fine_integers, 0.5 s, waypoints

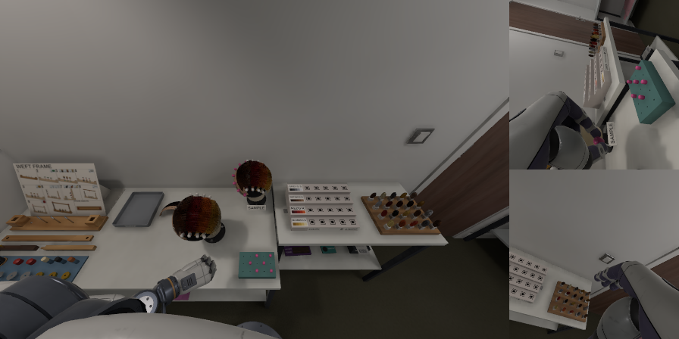R 456 -427 774, 0 0 -100, 100 0 0, 96, tips 15 -12 123, 21 106 124, 4 106 125, -13 107 122, -28 104 102. L 286 223 184, 67 6 -74, -36 90 -26, 0, tips 17 -36 124, 16 -58 125, 7 -44 65, -10 -43 58, -21 -41 53. Base. Head 13 44. Camera 130 19 856, 70 17 -70, 23 -97 0
45598,-42671,77449,-22203,-22223,15,9600,1495,-1202,12307,2112,10563,12425,395,10632,12533,-1255,10666,12163,-2815,10435,10224,28592,22347,18421,-5731,23391,-1438,24,1673,-3588,12440,1574,-5824,12549,656,-4400,6537,-1005,-4257,5782,-2146,-4100,5258,0,0,0,2334,7693

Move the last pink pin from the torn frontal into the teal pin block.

45604,-42677,77443,-22201,-22221,9,9600,1492,-1200,12307,2113,10562,12425,393,10631,12533,-1256,10666,12164,-2816,10434,10224,30966,16425,15565,-8521,26332,-1164,0,1556,-4275,12238,1654,-5165,12388,647,-4406,6477,-1013,-4268,5723,-2106,-4096,5268,-1,0,-1,2331,7693
